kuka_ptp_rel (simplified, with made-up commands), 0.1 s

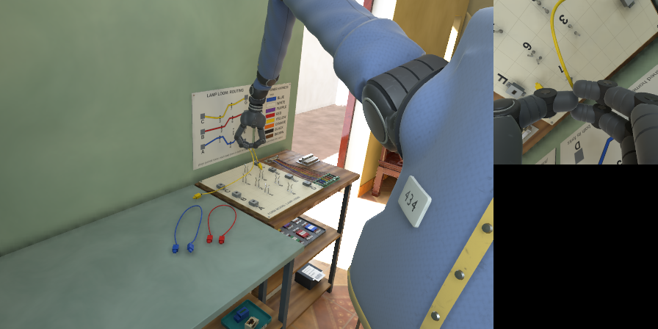R joints 154 59 108 79 18 30 118, 248 -1127 156, 12 -12 -99, 98 -12 13, 0, tips 0 -9 159, 15 6 160, -15 5 161. Torso joints 742. Base. Camera 399 287 684, -10 -91 -40, -100 9 5

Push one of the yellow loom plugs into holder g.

PTP_REL {A1 0.01, A2 -0.58, A3 -0.51, A4 0.97, A5 0.40, A6 -0.95, A7 0.75}
SET_torso({t1 -1.6})
